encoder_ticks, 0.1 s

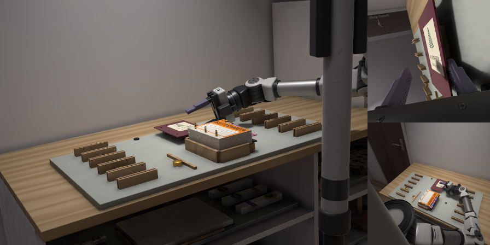R joints 39 57 -92 85 128 -49 5, 740 292 60, -9 95 -30, 11 -29 -95, 59. Torso joints 689. Base. Camera -604 544 418, 95 -16 -26, -18 -98 -8
2494,2700,1003,3014,3504,1493,2105,59,689,0,0,2048

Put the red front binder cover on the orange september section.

2494,2700,1003,3014,3504,1494,2105,19,689,0,0,2048
